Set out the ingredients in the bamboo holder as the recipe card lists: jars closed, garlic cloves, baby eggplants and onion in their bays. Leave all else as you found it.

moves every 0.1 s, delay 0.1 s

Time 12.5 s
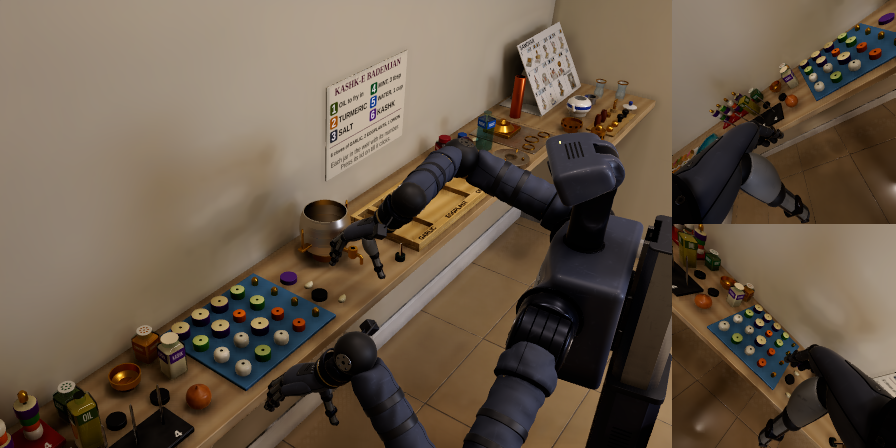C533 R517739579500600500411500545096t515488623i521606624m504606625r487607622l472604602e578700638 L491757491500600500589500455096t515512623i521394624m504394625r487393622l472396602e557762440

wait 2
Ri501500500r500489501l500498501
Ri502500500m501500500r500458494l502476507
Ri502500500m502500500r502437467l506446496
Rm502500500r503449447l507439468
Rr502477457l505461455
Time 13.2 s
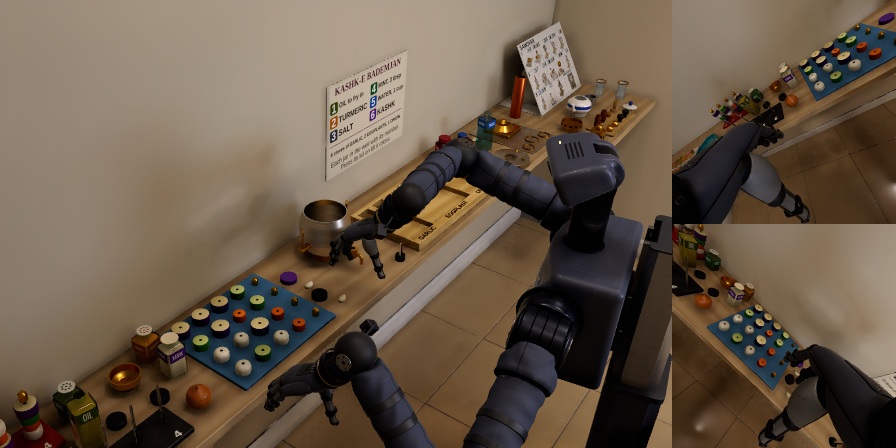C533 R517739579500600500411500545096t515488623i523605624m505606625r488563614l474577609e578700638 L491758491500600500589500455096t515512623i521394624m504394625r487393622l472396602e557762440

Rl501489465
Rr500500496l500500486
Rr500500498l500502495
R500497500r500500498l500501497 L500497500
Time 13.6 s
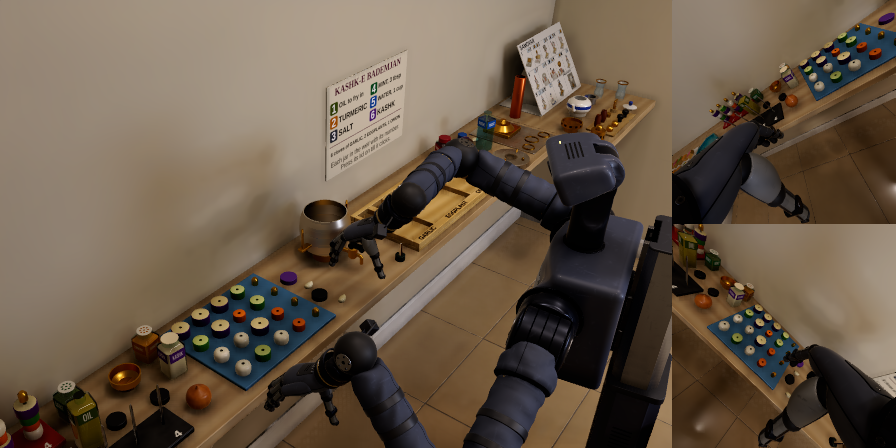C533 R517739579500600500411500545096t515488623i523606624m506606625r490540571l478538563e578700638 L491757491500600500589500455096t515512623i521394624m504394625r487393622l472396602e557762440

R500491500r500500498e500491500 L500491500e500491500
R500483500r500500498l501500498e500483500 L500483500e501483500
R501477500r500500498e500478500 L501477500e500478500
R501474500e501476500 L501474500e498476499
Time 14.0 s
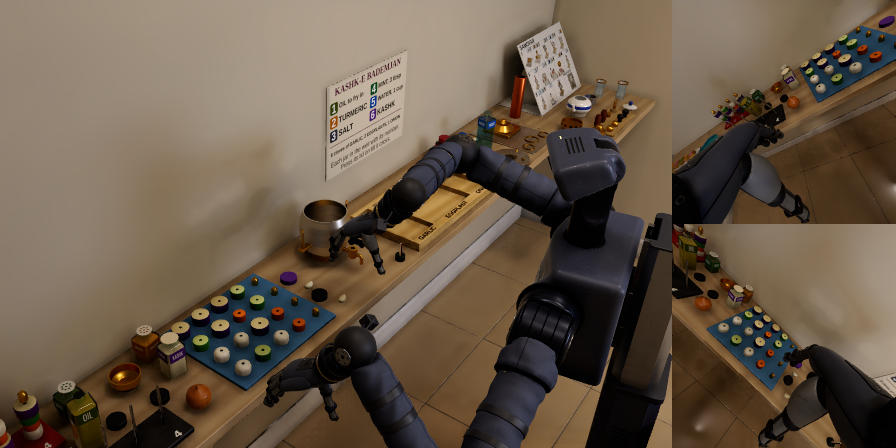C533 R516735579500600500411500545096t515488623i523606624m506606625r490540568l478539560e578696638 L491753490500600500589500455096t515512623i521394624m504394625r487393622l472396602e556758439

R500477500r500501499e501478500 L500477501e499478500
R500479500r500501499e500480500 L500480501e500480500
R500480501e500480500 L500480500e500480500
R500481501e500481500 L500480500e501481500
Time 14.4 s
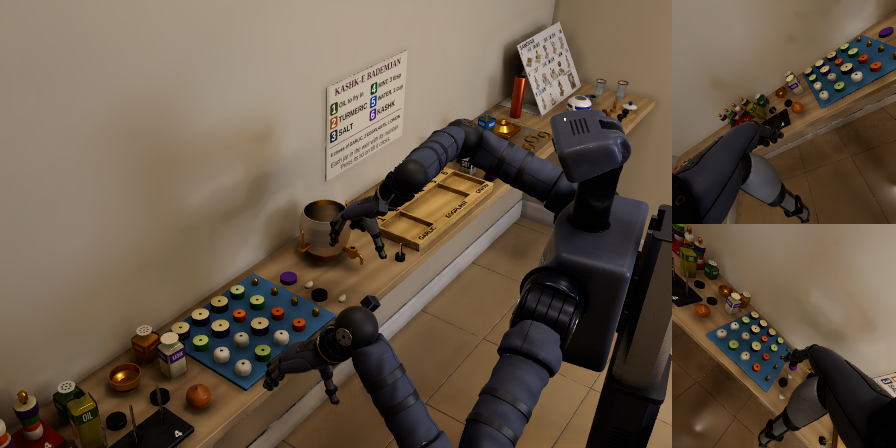C533 R517724579500600500411500545096t515488623i523606624m506606625r490540567l479539560e578686638 L491743491500600500589500455096t515512623i521394624m504394625r487393622l472396602e556748439

R500486500e499483501 L501485500e503484501
R501494500
L500500500
hold
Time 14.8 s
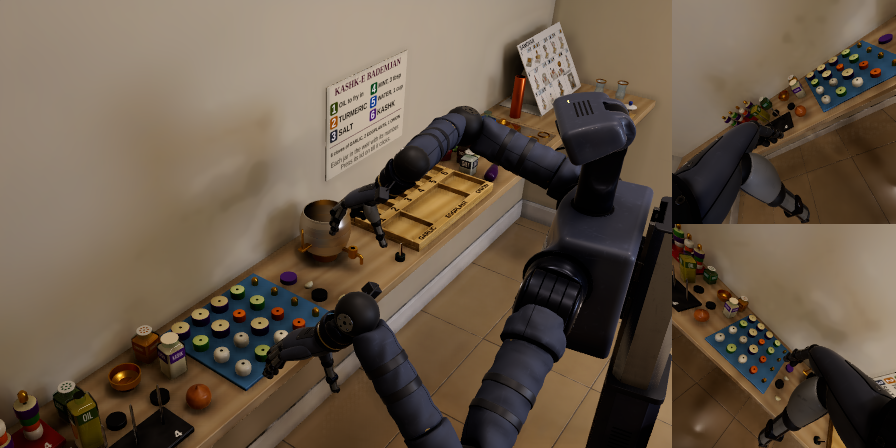C533 R517718579500600500411500545096t515488623i523606624m506606625r490540566l479539560e578679638 L491737491500600500589500455096t515512623i521394624m504394625r487393622l472396602e557741440

R499499500
hold
R501499502t500504501i500493501m500496500 L501498502
R503500513501501500500t500512501i500485501m500488500 L503496513500501500500
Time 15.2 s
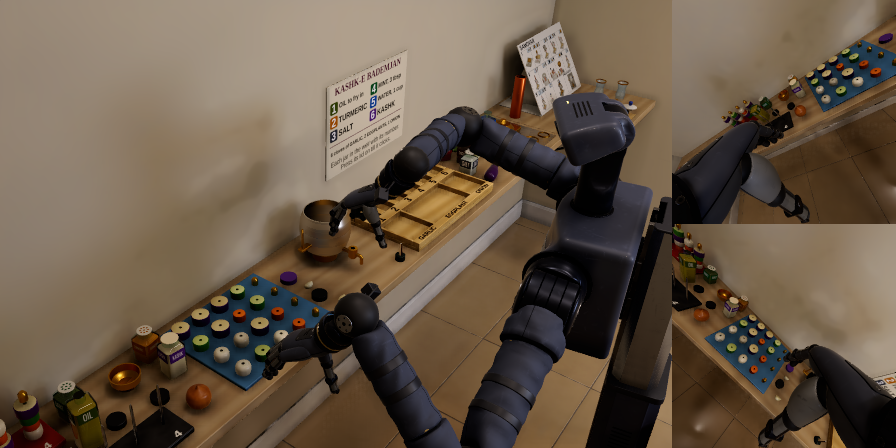C533 R516718579500600500411500545096t515488623i523606624m506606625r490540566l479539560e578679638 L491737491500600500589500455096t515512623i521394624m504394625r487393622l472396602e557741440

R505502526501502499500i501486501m500488500 L506493527500503500500
R507503539501502499500t500513500i501489500m500488500 L509489540500504500500
R508504547502502499500t500505500i500496500m500494500 L512487548500505500500
R509504549502503498500t500506500i500497500m500495500 L512486550500505500500e470485518
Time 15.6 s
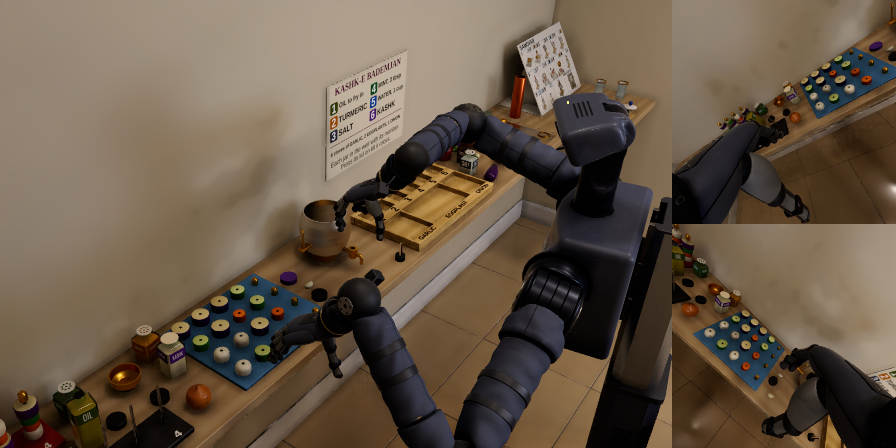C533 R518719589501600502412500547076t515501624i524590626m506593625r490540566l479539560e583680646 L493734501500600500587500452096t515512623i521394624m504394625r487393622l472396602e551736440

R509503548502503498500t500502500i500501500m501500500 L512486551501505500500e468487524
R508504548502503499500t500512500i500495500m500495500r500500498l500500499 L512487551501505500500e468486528
R508504549502503499500t500502500i500499500m500497500r500500499l500499500 L512487550501505500500e469486532
R509503549503503498500t500512500i499495500m500493500r500500499l500500499 L512486550501505500500e470486535
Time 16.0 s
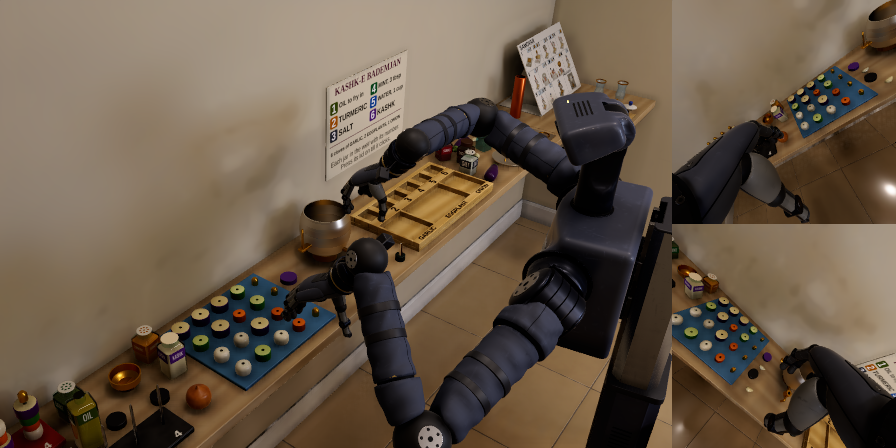C533 R522721611503600504414500551066t515507624i524587626m507589625r490540566l479539559e593682659 L498728523500600500584500445096t515512623i521394624m504394625r487393622l472396602e538729450

R509503549503503498500t500496500i500501500m500499500r500500501l500500501 L512486550500505500500e472482534
R509503548502503499500t500496500m500501500 L512487550500505500500e474480537
R509504548502503499500 L511487550501505500500e477480539
R509504548503504498500 L512487550501506500500e481478539
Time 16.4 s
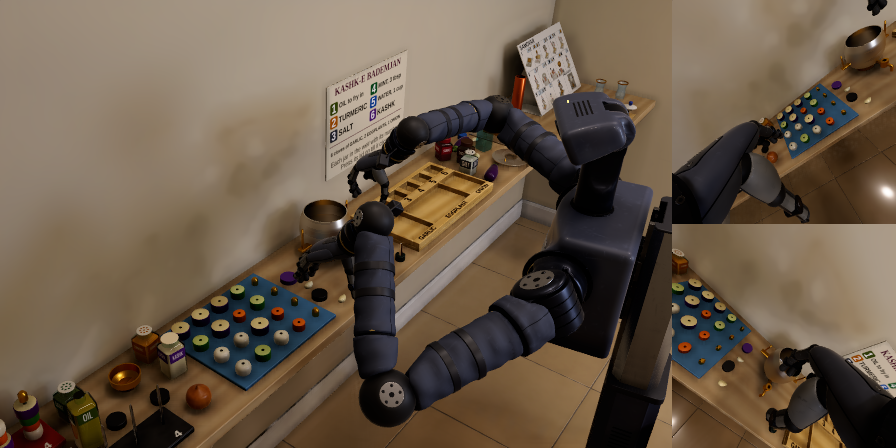C533 R526722633506600508416500555060t515510625i524585626m506585625r490540566l479539560e605684668 L503723546500600499579499439096t515512623i521394624m504394625r487393622l472396602e525721466

R508503549 L512486550501505500500e484478540
R508503548502503499500 L511487549500505500500e487483546
R509504548503504499500 L512487549500505500500e490488548
R508504544503503499500 L512487550501505501500
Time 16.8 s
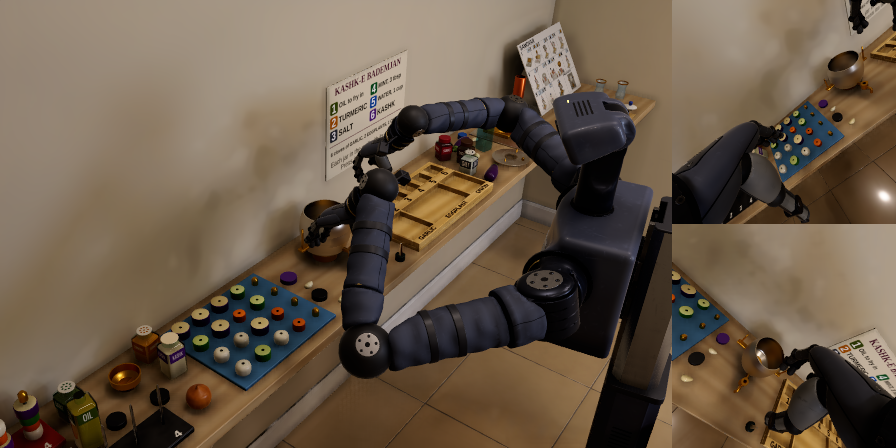C533 R529724655508599510419501559064t515507624i524586626m506586625r490540566l479539560e616687675 L508717568500600499574499433096t515512623i521394624m504394625r487393622l472396602e517713485

R507503539502502499500 L511487549501505501500
R506502530501502499500 L511487545501505500500
R504501522 L510489540501504500500
R502500511501501500500 L507492531500503500500
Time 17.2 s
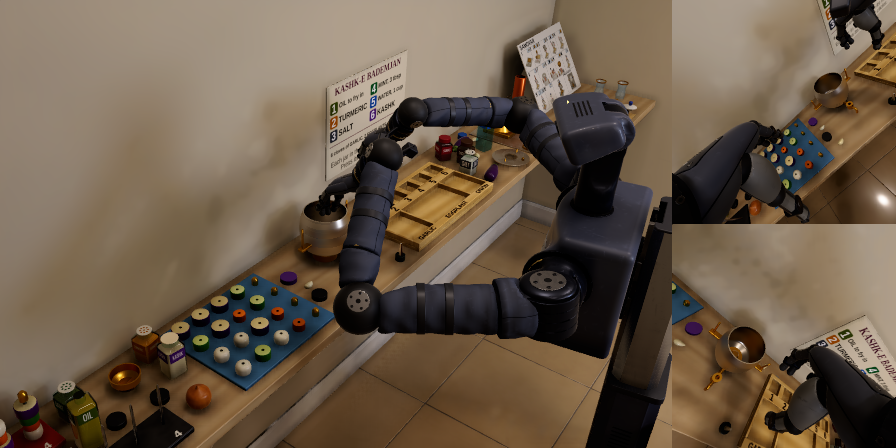C533 R532726672510599513422500562064t515507624i524586626m506586625r490540566l479539560e623689678 L513711590500600500569500427096t515512623i521394624m504394625r487393622l472396602e515707506

L505494522500502500500
L502497511
hold
hold
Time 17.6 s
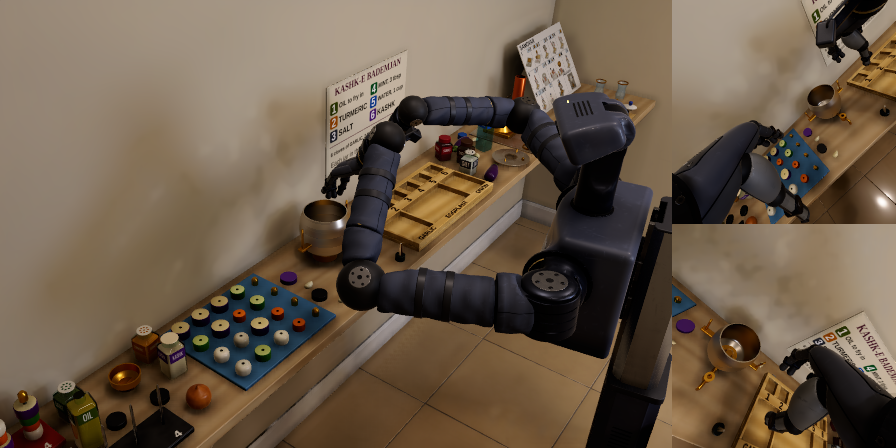C533 R533726675511599513422500563064t515507624i524586626m506586625r490540566l479539560e624689678 L515708600500600499566499425096t515512623i521394624m504394625r487393622l472396602e516704516

hold
hold
B503500506
B509500517
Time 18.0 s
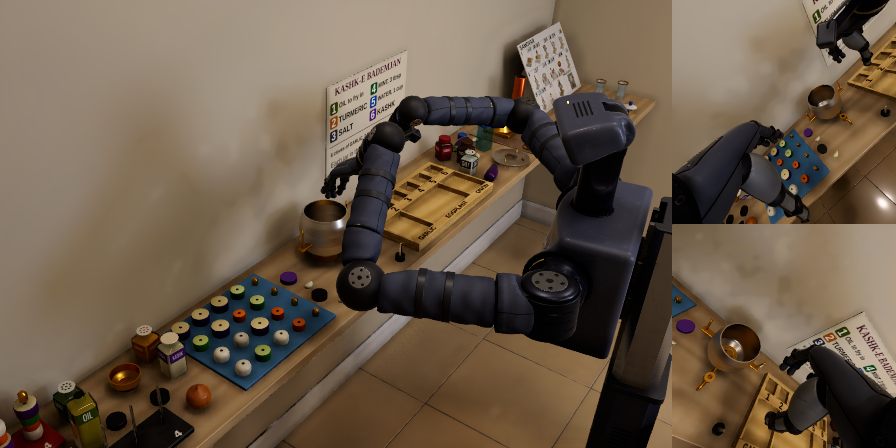C533 R533726675511599514422500563064t515507624i524586626m506586625r490540566l479539560e623689678 L515708600500600500566500425096t515512623i521394624m504394625r487393622l472396602e516704516

B515500530
R495501499 B521501541
R496501499500499499500 L497501498 B526501551
R498501498 B530502559
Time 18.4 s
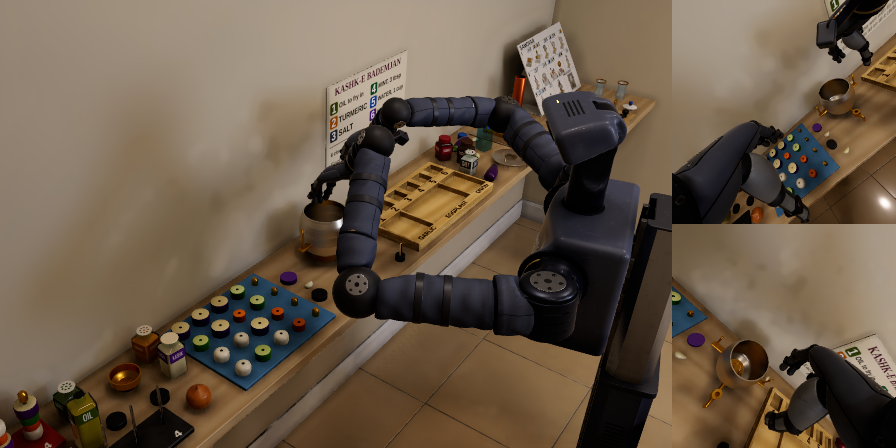C533 R517725668509599514417500556064t515507624i524586626m506586625r490540566l479539560e607689679 L506708592500600500572500431096t515512623i521394624m504394625r487393622l472396602e513704508

R499500499 B534502565
L499500498 B536502570
R499500499 B538503573
B539503577
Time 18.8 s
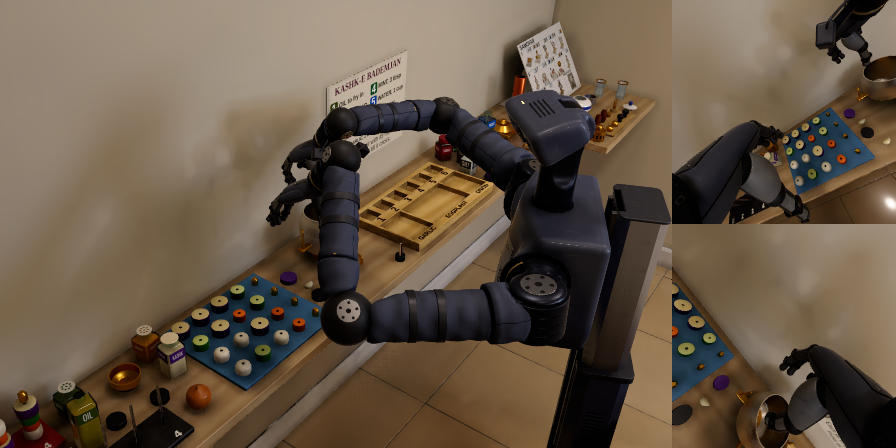C533 R480726647507599516407500538064t515507624i524586626m506586625r490540566l479539560e566689675 L484708570500600500584500446096t515512623i521394624m504394625r487393622l472396602e509704489

B539503574
B537503571
B535502567
B532502561
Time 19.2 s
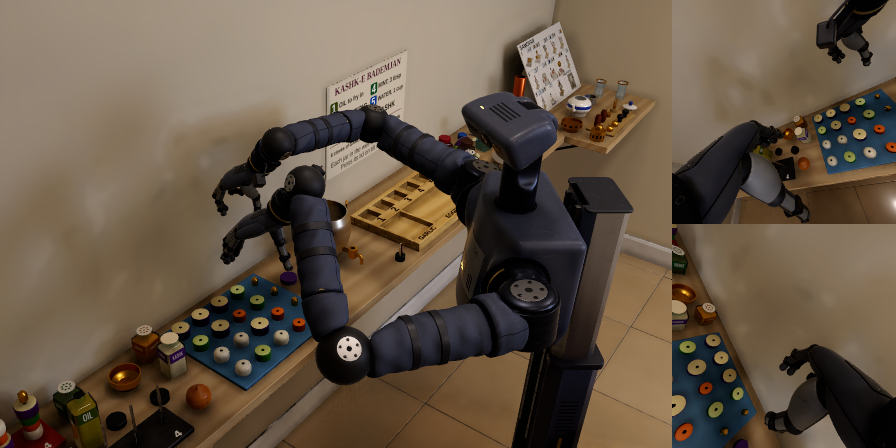C533 R443726613503598517401500515064t515507624i524586626m506586625r490540566l479539560e521689660 L465709539500600500595500468096t515512623i521394624m504394625r487393622l472396602e509704466

L502499501 B528502554
B523502545
B517501532
R502498502 L502499502 B511501521
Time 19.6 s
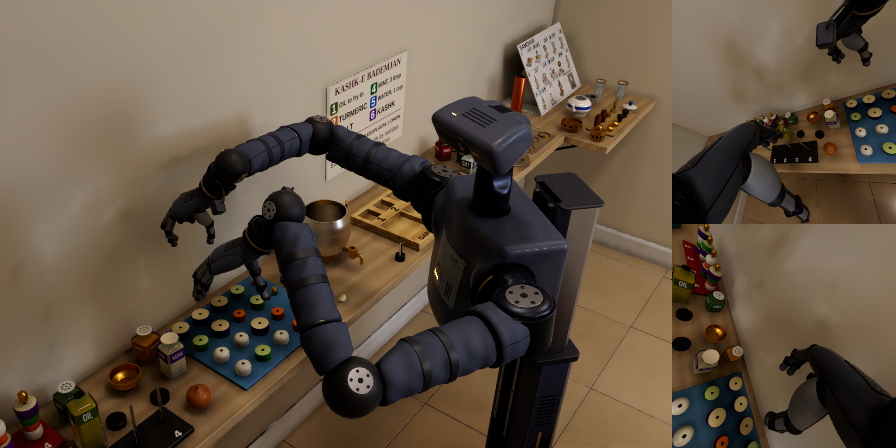C533 R422726583500598518400500498064t515507624i524586626m506586625r490540566l479539560e491689643 L457709514500600500599500484096t515512623i521394624m504394625r487393622l472396602e512704450

R502498504 B505501511
R502499504 L501499503 B502501508
L501499502 B501501514
B501501528
